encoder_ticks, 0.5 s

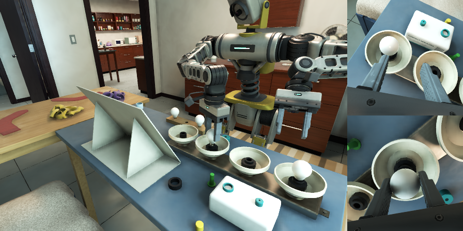R joints 76 -13 -75 50 -111 95 83, 488 102 114, -1 0 -100, -40 -92 0, 43. L joints 73 81 -82 137 -141 74 79, 431 324 178, 67 18 -72, 26 -97 0, 51. Torso joints 415. Base. Camera 999 423 450, -65 -65 -40, -69 72 -4
2916,1904,1194,2618,780,3126,2998,43,2878,2968,1117,3603,444,2890,2944,51,415,0,0,2048

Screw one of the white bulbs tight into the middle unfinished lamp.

2877,1894,1265,2619,697,3160,3698,39,2877,2967,1116,3602,442,2889,2945,51,416,0,0,2048
